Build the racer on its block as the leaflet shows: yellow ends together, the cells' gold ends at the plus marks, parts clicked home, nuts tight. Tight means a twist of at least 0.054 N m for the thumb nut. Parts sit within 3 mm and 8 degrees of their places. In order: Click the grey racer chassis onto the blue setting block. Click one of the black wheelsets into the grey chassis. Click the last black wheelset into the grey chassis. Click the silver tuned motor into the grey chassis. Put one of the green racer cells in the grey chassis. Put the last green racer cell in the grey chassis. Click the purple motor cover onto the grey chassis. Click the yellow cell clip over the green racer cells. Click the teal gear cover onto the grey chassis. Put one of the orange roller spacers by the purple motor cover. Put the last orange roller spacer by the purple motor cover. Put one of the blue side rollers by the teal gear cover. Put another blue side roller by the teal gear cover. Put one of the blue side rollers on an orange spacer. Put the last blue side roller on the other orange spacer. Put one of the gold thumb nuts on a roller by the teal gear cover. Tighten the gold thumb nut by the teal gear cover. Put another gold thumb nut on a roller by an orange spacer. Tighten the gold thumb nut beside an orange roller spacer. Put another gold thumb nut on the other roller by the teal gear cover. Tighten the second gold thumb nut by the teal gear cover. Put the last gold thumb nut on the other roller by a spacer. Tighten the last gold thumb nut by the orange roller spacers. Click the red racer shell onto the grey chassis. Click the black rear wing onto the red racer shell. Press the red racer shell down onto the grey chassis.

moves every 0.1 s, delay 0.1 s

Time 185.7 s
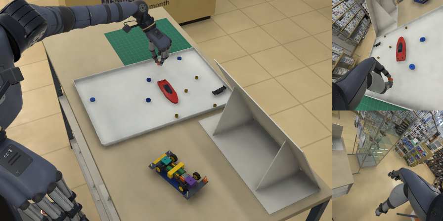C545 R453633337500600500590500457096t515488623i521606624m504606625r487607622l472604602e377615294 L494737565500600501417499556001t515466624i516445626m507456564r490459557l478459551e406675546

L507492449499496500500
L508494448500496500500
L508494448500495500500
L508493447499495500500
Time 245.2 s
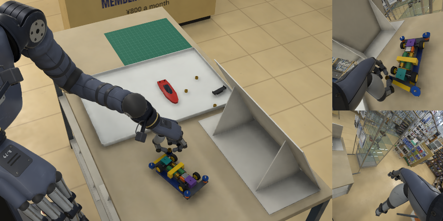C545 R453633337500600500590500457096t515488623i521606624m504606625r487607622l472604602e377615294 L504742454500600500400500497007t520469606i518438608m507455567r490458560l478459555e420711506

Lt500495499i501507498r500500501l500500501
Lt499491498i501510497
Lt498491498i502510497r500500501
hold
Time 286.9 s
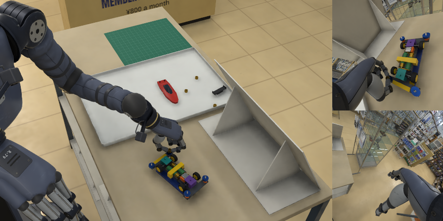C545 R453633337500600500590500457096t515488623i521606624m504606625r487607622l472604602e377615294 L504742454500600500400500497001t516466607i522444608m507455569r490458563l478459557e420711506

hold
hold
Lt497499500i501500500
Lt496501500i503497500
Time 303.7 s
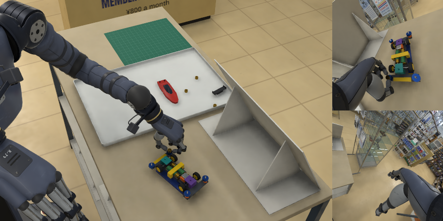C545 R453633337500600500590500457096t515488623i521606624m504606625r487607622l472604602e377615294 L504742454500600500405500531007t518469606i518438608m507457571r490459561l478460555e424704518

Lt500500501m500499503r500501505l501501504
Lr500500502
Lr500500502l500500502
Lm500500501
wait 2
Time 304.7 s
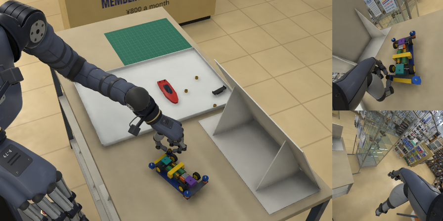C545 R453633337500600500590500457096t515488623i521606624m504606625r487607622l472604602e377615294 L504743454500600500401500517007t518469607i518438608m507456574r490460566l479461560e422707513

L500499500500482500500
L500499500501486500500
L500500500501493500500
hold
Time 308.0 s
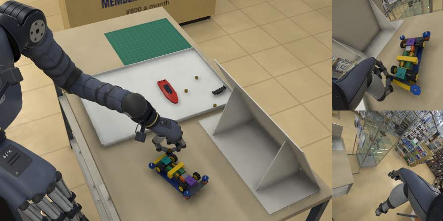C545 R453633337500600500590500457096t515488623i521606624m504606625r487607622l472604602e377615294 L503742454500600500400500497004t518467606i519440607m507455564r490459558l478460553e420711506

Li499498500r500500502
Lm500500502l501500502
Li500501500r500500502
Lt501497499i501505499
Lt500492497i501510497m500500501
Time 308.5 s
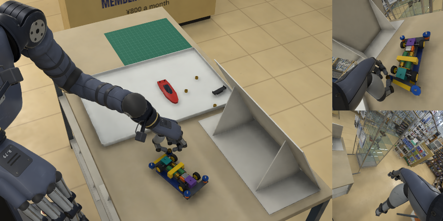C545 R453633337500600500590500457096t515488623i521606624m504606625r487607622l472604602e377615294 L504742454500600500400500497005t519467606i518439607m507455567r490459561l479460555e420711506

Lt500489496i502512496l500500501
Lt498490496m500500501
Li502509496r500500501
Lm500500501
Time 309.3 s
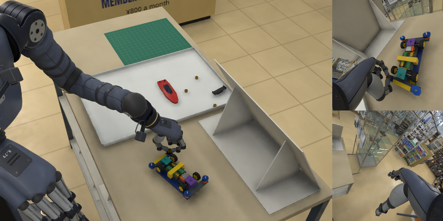C545 R453633337500600500590500457096t515488623i521606624m504606625r487607622l472604602e377615294 L504742454500600500400500497001t515465606i521443608m507455569r490459562l479460556e420711506

Lt499488495
hold
Lt498499500i500501500
Lt497502500i501497500
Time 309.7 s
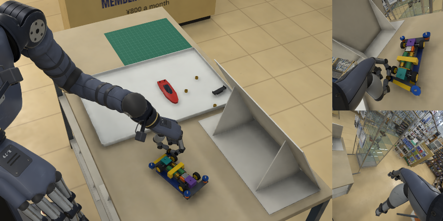C545 R453633337500600500590500457096t515488623i521606624m504606625r487607622l472604602e377615294 L504742454500600500400500497000t510463606i527445608m507455569r490459562l479460556e420711506

Lt497503500i502497500
Lt501503500i500496500
Lt505503500i495495500
Lt509503500i491496500
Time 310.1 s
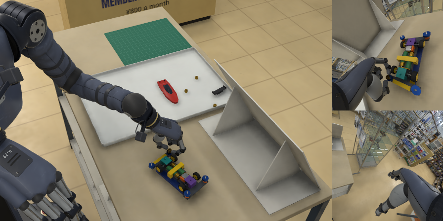C545 R453633337500600500590500457096t515488623i521606624m504606625r487607622l472604602e377615294 L504742454500600500400500497003t510466606i526441608m507455569r490459562l479460556e420711506

Lt509502500i491497500
Lt506499499i495502499
Lt503494498i500507498m500500501
Lt501490496i502512496
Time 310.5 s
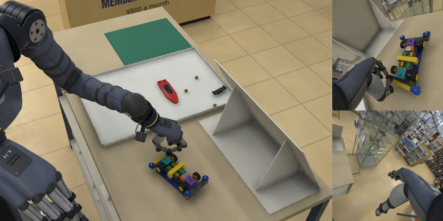C545 R453633337500600500590500457096t515488623i521606624m504606625r487607622l472604602e377615294 L503742454500600500400500497003t519467606i518441607m507455569r490459562l479460556e420711506

Lt499490496i502511496
hold
Lt499490496
Lt499490496i502510495
hold
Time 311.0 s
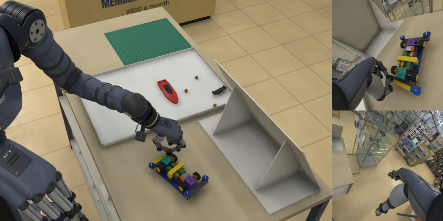C545 R453633337500600500590500457096t515488623i521606624m504606625r487607622l472604602e377615294 L504742454500600500400500497001t517465606i519442608m507455570r490459562l479460556e420711506

Lt499489495
Li502511495
Lt500488495
hold
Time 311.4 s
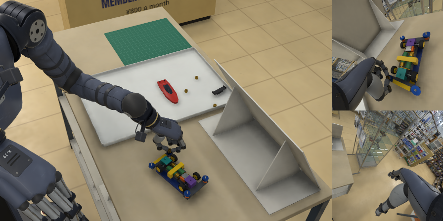C545 R453633337500600500590500457096t515488623i521606624m504606625r487607622l472604602e377615294 L504742454500600500400500497000t513464606i524444608m507455570r490459562l479460556e420711506

Lt498499500i500501500
Lt497501500i501499500
Lt496503500i502497500
Lt499503499
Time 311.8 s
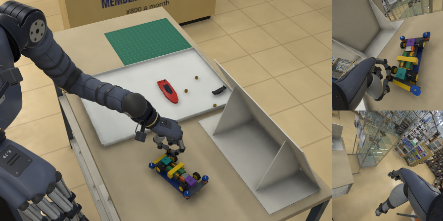C545 R453633336500600500590500457096t515488623i521606624m504606625r487607622l472604602e377615294 L504742454500600500400500497000t509463606i527444608m507455570r490459562l479460556e420711506

Lt504503500i498495500
Lt508503500i493495500
Lt510502500i491496500
Li493500499
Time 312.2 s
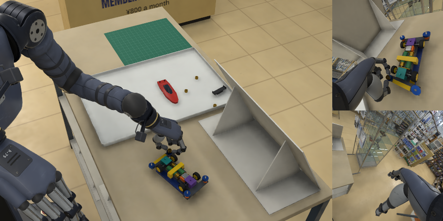C545 R453633337500600500590500457096t515488623i521606624m504606625r487607622l472604602e377615294 L504742454500600500400500497005t514467606i523439608m507455570r490459562l479460556e420711506

Lt504496498i498505498
Lt501492497i501510497
Lt501489496i502512496
Lt498491497
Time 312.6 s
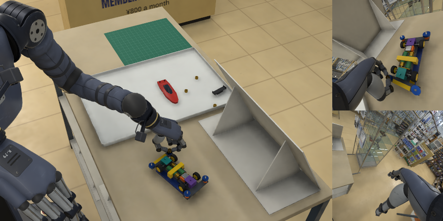C545 R453633337500600500590500457096t515488623i521606624m504606625r487607622l472604602e377615294 L504742454500600500400500497002t519466605i519442607m507455570r490459562l479460556e420711506

hold
Lt498490496
Li502510495
Lt498490495
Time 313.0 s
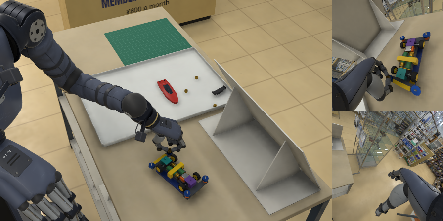C545 R453633337500600500590500457096t515488623i521606624m504606625r487607622l472604602e377615294 L504742454500600500400500497001t517465606i519443608m507455570r490459562l479460556e420711506

Lt499489495
Lt499489495i500511495
Lt500488495i500511495
Lt500488495
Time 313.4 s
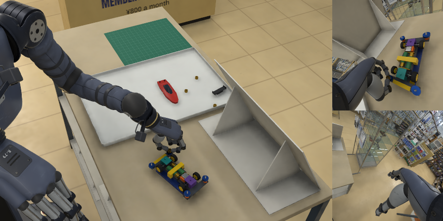C545 R453633337500600500590500457096t515488623i521606624m504606625r487607622l472604602e377615294 L504742454500600500400500497000t514464607i522443608m507455570r490459562l479460556e420711506

Lt496499499i503502499
Lt495501499i504499499
Lt496502499i503498499
Lt501503500i500496500
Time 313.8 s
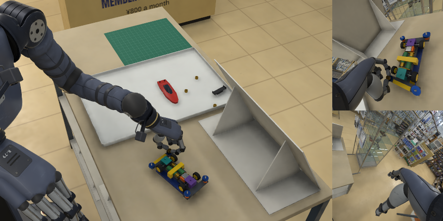C545 R453633337500600500590500457096t515488623i521606624m504606625r487607622l472604602e377615294 L504742454500600500400500497000t509464606i527444608m507455570r490459562l479460556e420711506

Lt506503500i494495500
Lt510503500i491496500
Lt509502500i492498500
Lt505498499i496503499
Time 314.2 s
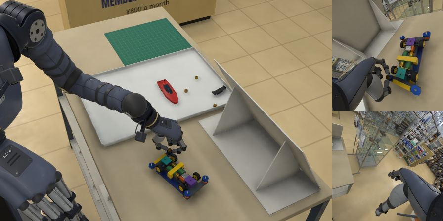C545 R453633337500600500590500457096t515488623i521606624m504606625r487607622l472604602e377615294 L503742454500600500400500497005t516468606i521438608m507455570r490459562l479460556e420711506

Lt502493498i500508498
Lt501489497i502512496
Lt499490497i502510496
Lt498491497
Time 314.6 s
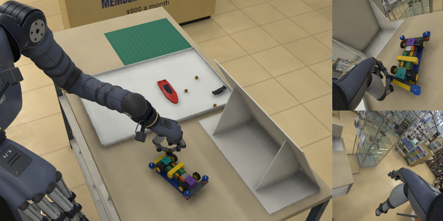C545 R453633337500600500590500457096t515488623i521606624m504606625r487607622l472604602e377615294 L504742454500600500400500497001t519465606i519442608m507455570r490459562l479460556e420711506

Lt498491496i502510495
Lt498491495
Lt498490495
hold
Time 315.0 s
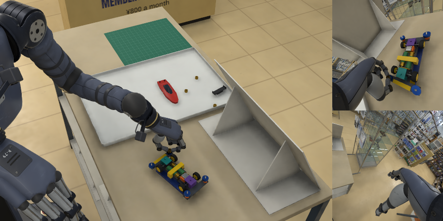C545 R453633337500600500591500457096t515488623i521606624m504606625r487607622l472604602e377615294 L504742454500600500400500497001t517465606i521443608m507455570r490459562l479460556e420711506

Lt498489496i501511495
L500501500500500500500
Lt499489496
Lt495498500i500502499
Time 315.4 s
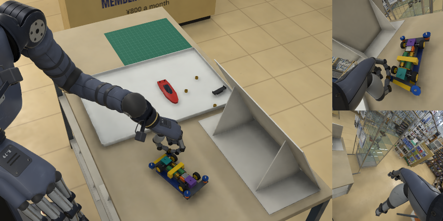C545 R453633337500600500590500457096t515488623i521606624m504606625r487607622l472604602e377615294 L503742454500600500400500497000t514464607i526444608m507455570r490459562l479460556e420711506

Lt494501499i501499499
Lt494502499i502497499
Lt499502499i501496499
L500500500t504503500i496495500
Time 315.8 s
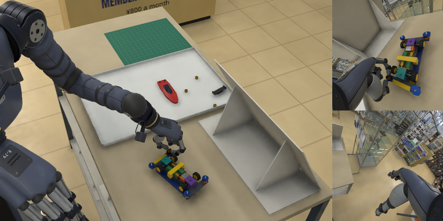C545 R453633337500600500590500457096t515488623i521606624m504606625r487607622l472604602e377615294 L504743454500600500400500497001t508465606i528442607m507455570r490459562l479460556e420711506

Lt509503500i492496500
Lt510502500i491497500
Lt507500500i495501500
Lt503495498i499506498
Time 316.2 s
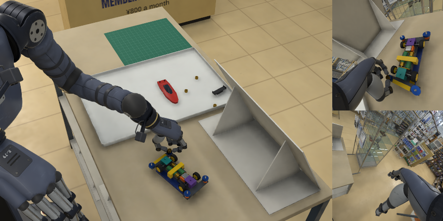C545 R453633337500600500590500457096t515488623i521606624m504606625r487607622l472604602e377615294 L504742454500600500400500497006t518468606i519438607m507455570r490459562l479460556e420711506

Lt501491497i501511497
Lt500489496i501511496
Lt498491497i501510496
hold
Lt498490496i502510495
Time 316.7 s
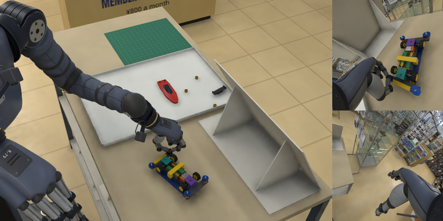C545 R453633337500600500590500457096t515488623i521606624m504606625r487607622l472604602e377615294 L504742454500600500400500497001t516465606i518442608m507455570r490459562l479460556e420711506

hold
Lt499489495i503510495
hold
Lt499489495i502511495
Lt499488495
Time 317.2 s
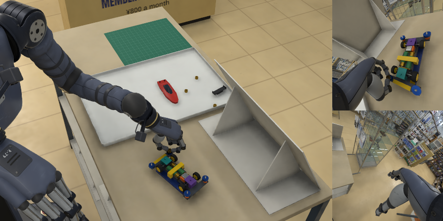C545 R453633337500600500591500457096t515488623i521606624m504606625r487607622l472604602e377615294 L504742454500600500400500496000t515464606i523443608m507455570r490459562l479460556e420711506

hold
Lt496500499i503501499
Lt495502499i504498499
hold
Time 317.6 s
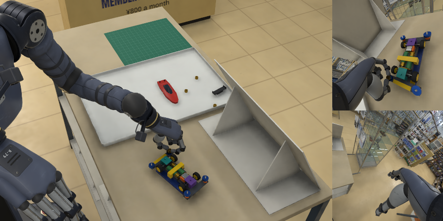C545 R453633337500600500590500457096t515488623i521606624m504606625r487607622l472604602e377615294 L504742454500600500400500496000t509463606i527444608m507455570r490459562l479460556e420711506

Lt501503500i498496500
Lt507503500i493496500
Lt511503500i491496500
Lt508501500i493499500
